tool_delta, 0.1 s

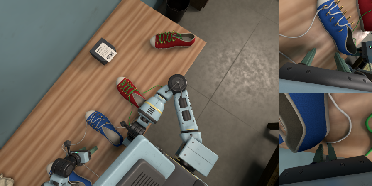R -59 1152 -85, -28 88 -39, 53 48 70, 16. L -259 1074 -106, 34 90 29, 93 -37 7, 62. Base. Camera 1175, 1 98 19, 100 -1 0

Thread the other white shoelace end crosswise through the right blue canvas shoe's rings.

R500500499 L478504493510498485500 B500500500
